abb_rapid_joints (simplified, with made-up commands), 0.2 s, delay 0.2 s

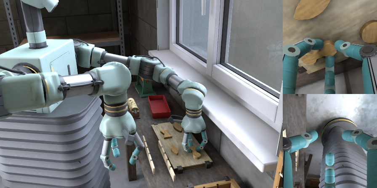R joints 130 60 -126 120 -103 97 19, 404 -319 1000, 0 0 -100, -100 -7 0, 49, tips 0 -33 147, 28 16 147, -28 16 147. L joints 78 7 -88 58 -132 101 133, 602 37 813, 0 0 -100, -40 92 0, 23, tips 0 18 146, 18 -11 146, -17 -10 146. Torso joints 334. Base. Camera 596 -927 1472, -18 90 -40, 98 18 -4
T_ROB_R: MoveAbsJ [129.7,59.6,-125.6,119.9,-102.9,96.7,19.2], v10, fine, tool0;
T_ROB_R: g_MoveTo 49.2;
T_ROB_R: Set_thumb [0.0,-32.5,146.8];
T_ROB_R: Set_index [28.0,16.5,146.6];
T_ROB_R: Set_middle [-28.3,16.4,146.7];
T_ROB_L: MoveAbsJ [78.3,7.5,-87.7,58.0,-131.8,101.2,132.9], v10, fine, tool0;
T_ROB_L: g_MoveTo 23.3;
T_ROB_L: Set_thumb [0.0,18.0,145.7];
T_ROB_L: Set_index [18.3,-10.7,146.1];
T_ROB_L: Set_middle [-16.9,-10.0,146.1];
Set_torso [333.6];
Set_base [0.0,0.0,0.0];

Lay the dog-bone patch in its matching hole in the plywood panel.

T_ROB_R: Set_thumb [0.0,-32.0,146.8];
T_ROB_R: Set_index [28.1,16.4,146.5];
T_ROB_R: Set_middle [-28.2,16.2,146.7];
T_ROB_L: MoveAbsJ [78.1,7.3,-87.7,57.7,-131.9,101.1,132.8], v10, fine, tool0;
T_ROB_L: g_MoveTo 22.2;
T_ROB_L: Set_thumb [0.0,19.6,145.8];
T_ROB_L: Set_index [18.4,-11.3,146.1];
T_ROB_L: Set_middle [-17.0,-10.6,146.2];
Set_base [-0.1,0.1,0.0];
